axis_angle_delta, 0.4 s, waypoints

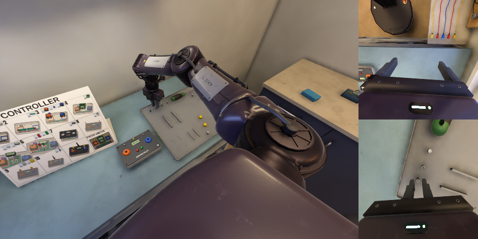R 621 -381 38, -1 0 -100, -97 -26 1, 20. L 337 279 232, 0 0 -100, 24 97 0, 110. Base. Head -46 52. Camera 108 -54 650, 43 -45 -79, -72 -70 0

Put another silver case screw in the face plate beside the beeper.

right position: 0.1 0.0 -0.7; rotation: -0.10 -0.99 -0.04 0.7
left position: 0.0 0.0 0.0
base: 0.0 0.0 0.0
